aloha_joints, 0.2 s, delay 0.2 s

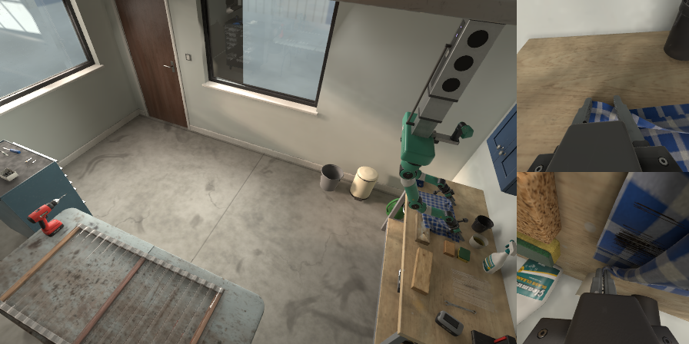R joints 0 24 64 -5 -42 167, 566 -211 898, 72 -5 -69, -16 96 -24, 2. L joints -7 20 69 -12 -43 16, 547 166 896, 74 5 -67, 7 -100 0, 41. Torso joints 372. Base. Camera -469 -1768 2569, -25 66 -70, 92 39 3
[-0.125, 0.352, 1.210, -0.208, -0.751, 0.281, 0.51, -0.003, 0.425, 1.119, -0.083, -0.735, 2.918, 0.02, 0.372, 0.000, 0.000, 0.000]

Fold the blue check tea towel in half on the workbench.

[-0.124, 0.357, 1.207, -0.203, -0.764, 0.277, 0.38, -0.004, 0.425, 1.120, -0.085, -0.737, 2.919, 0.00, 0.372, 0.000, 0.000, 0.000]
